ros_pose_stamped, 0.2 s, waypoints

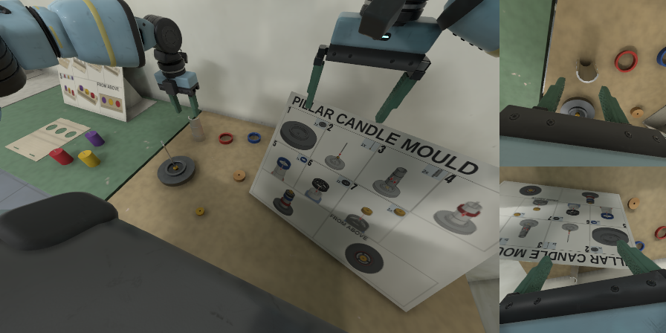R 521 -23 289, 0 0 -100, 0 100 0, 110. L 596 421 135, 1 0 -100, 8 -100 0, 58. Camera 204 29 451, 59 25 -77, 38 -92 0
right_pose: {position: {x: 0.5210, y: -0.0230, z: 0.2893}, orientation: {x: 0.000, y: 1.000, z: 0.000, w: 0.000}}
right_gripper: {position: 0.1100}
left_pose: {position: {x: 0.5960, y: 0.4210, z: 0.1346}, orientation: {x: 0.999, y: 0.038, z: 0.006, w: 0.000}}
left_gripper: {position: 0.0583}

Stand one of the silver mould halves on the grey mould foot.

right_pose: {position: {x: 0.5200, y: -0.0223, z: 0.2898}, orientation: {x: 0.000, y: 1.000, z: 0.000, w: 0.000}}
left_pose: {position: {x: 0.6012, y: 0.4171, z: 0.1301}, orientation: {x: 0.999, y: 0.040, z: 0.008, w: 0.001}}
